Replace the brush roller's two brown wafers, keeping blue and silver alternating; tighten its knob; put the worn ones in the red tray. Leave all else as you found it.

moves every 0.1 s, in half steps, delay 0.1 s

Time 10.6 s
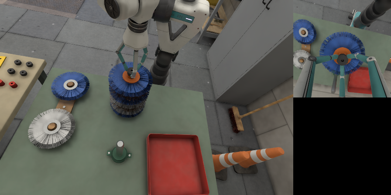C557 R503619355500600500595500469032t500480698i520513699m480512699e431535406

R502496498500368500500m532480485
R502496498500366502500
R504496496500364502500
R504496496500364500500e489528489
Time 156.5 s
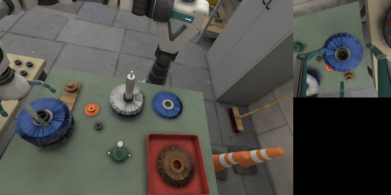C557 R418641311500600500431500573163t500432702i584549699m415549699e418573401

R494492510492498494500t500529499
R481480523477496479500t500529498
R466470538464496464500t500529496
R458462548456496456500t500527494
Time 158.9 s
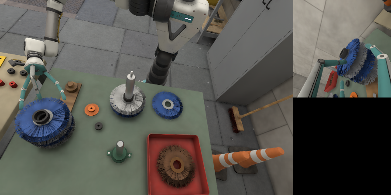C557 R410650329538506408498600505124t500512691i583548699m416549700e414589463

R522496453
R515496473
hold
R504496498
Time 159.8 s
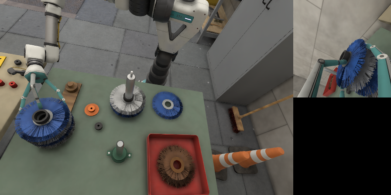C557 R414650320538506408498600506124t500512691i583548699m416549700e412591457

Rt500523484i487493503m511493502
Rt500521482i487493502m511493502
Rt500521482i486490502m511491502
Rt500520482m514487503
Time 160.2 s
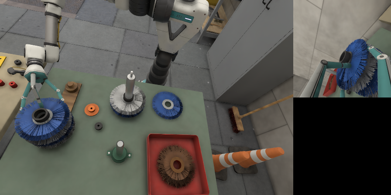C557 R414649320538506408498600505122t500528680i574545701m425546700e412591457

Rt500520482i490490503m515483504
Rt500520481i492490503m513484503
Rm510486503
Ri493488503m507488503
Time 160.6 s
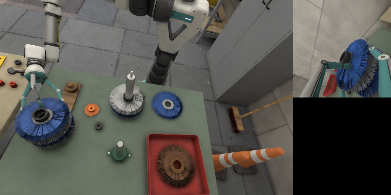C557 R414649320538505408498600505119t500530679i571546700m429544700e412591457

hold
hold
R502484500
R504464498502498500500
R506440498502494500500
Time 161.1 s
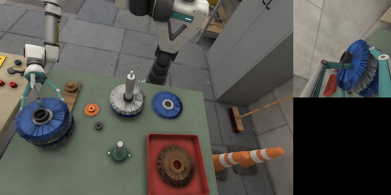C557 R414648320538506408498600505121t500531678i571547700m428545700e412591457

R510422501500488500500
R526418509500482500500e507500514
R543422518498472500500
R565420525498464500500
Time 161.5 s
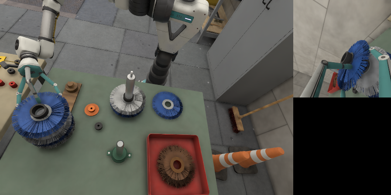C557 R416637320545506411497600506122t500531677i571548700m429546700e413589461

R584420534498454500500
R596416537500448500500
R602414539500446500500
R604412539500444500500
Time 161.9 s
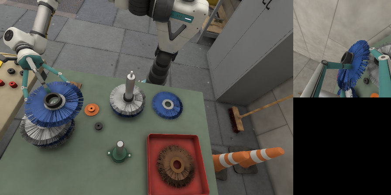C557 R431624326566506425496600505122t500531677i571548700m429546700e414589462

R606412539500444500500
R608416540500442500500
R610424540500442500500
R612438538498440500500
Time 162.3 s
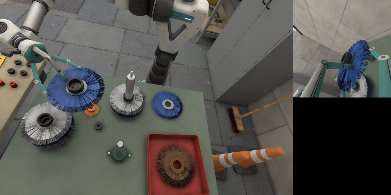C557 R449610334586507449495600504122t500531677i571548700m429546700e413589458

R612454538498440500500
R614470538498440500500
R616482538500442500500
R616490538500442498500e495500410
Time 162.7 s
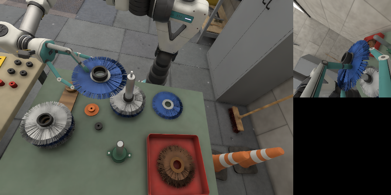C557 R469603342598507481493600501122t500531677i571548700m429546700e411589447

R614496538500444498500
R604504533500448500500
R591514529500456500500
R571534524500466500500
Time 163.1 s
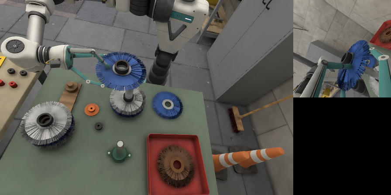C557 R487603350599506512494600499122t500531677i571548700m429546700e410589433

R549552519500476500500
R527558511
R514552507
R506534504
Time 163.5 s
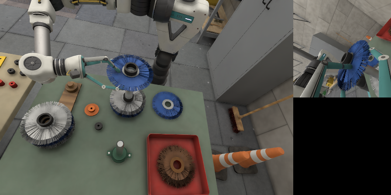C557 R494611353597506525494600499122t500531677i571548700m429546700e411591424

hold
hold
hold
hold
R506506502500500498500
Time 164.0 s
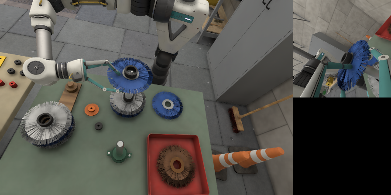C557 R494615353597506525494600499122t500531677i571548700m429546700e411592423

R510516503500500496500
R510524503
R508526502
R504518502
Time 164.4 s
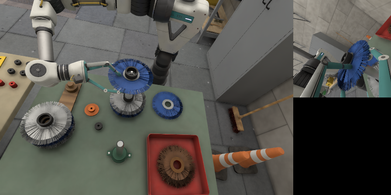C557 R495617353597505525495600499122t500531677i571548700m429546700e411593422

hold
hold
hold
hold
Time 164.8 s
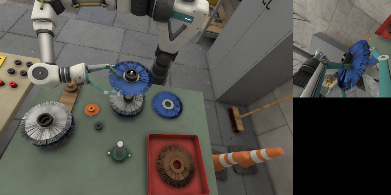C557 R495620353597505525496600499122t500532677i571548700m429546700e412594422

R504512502
R504528504500502500500e500502496
R504550508500510500500
R501564514500522500500
R501576520502532500500
